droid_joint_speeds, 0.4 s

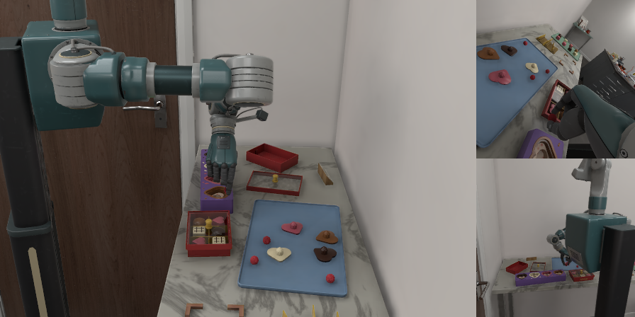R joints 92 18 -117 107 -87 101 14, 398 -77 93, 0 -1 -100, -26 -96 1, 6, tips 15 30 124, 16 60 126, 6 44 67, -10 41 59, -22 40 54. Torso joints 809. Base. Camera 97 -1210 716, 25 87 -42, 96 -27 1

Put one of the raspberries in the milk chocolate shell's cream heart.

[-0.08, -0.41, 0.02, -0.20, 0.11, -0.03, 0.14, 1.00, 0.000, 0.000, 0.000, 0.000, 0.000, 0.000, 0.000, 0.000, 0.000, 0.000, 0.000, 0.000, 0.000, 0.000, 0.000, -0.002, 0.000, 0.000, 0.000]
